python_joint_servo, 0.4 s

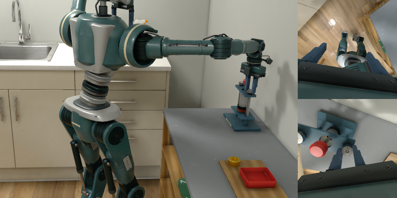R joints 100 60 -109 67 -82 83 -164, 516 -482 1023, 0 0 -100, -19 -98 0, 29. L joints 131 41 -82 122 -45 100 -92, 259 126 1270, 0 0 -100, 0 -100 0, 110. Torso joints 471. Base. Camera -1093 -1340 1626, 68 64 -36, 69 -72 4
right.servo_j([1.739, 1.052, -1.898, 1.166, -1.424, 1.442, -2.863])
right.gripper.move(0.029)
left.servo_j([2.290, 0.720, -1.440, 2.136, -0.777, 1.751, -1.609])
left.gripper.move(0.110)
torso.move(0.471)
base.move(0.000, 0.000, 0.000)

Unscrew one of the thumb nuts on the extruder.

right.servo_j([1.747, 1.053, -1.911, 1.174, -1.425, 1.433, -1.914])
right.gripper.move(0.044)
left.servo_j([2.289, 0.720, -1.440, 2.137, -0.778, 1.751, -1.609])
